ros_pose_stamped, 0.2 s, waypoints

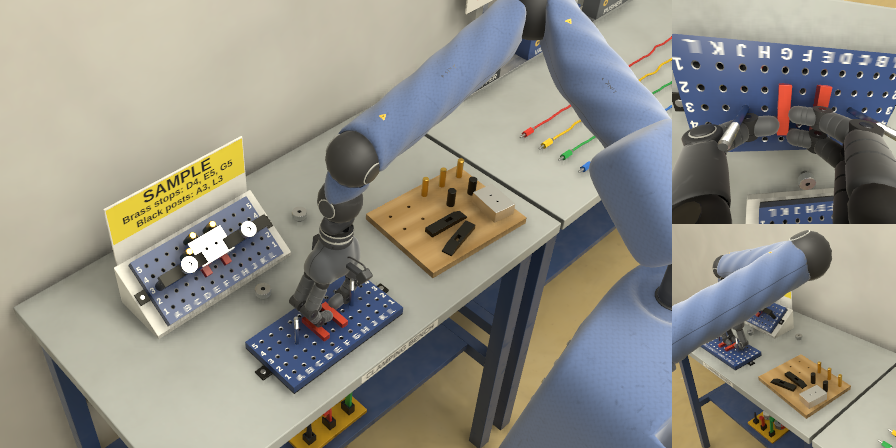R 600 113 884, -1 11 -99, -8 99 11, 9, tips 0 -17 158, 15 14 159, -15 14 159. Base. Camera -259 766 2155, 57 -44 -70, -61 -79 1
pose: {position: {x: 0.6000, y: 0.1132, z: 0.8840}, orientation: {x: 0.043, y: -0.997, z: -0.056, w: 0.003}}
gripper: {position: 0.0091}
thumb: {thumb_x: 0.0000, thumb_y: -0.0172, thumb_z: 0.1582}
index: {index_x: 0.0152, index_y: 0.0144, index_z: 0.1595}
middle: {middle_x: -0.0152, middle_y: 0.0144, middle_z: 0.1594}
base: {forward: 0.0000, left: 0.0000, turn_left: 0.000}

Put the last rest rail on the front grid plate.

pose: {position: {x: 0.5998, y: 0.1133, z: 0.8840}, orientation: {x: 0.042, y: -0.997, z: -0.057, w: 0.003}}
gripper: {position: 0.0110}
thumb: {thumb_x: 0.0000, thumb_y: -0.0188, thumb_z: 0.1582}
index: {index_x: 0.0152, index_y: 0.0159, index_z: 0.1595}
middle: {middle_x: -0.0152, middle_y: 0.0159, middle_z: 0.1593}
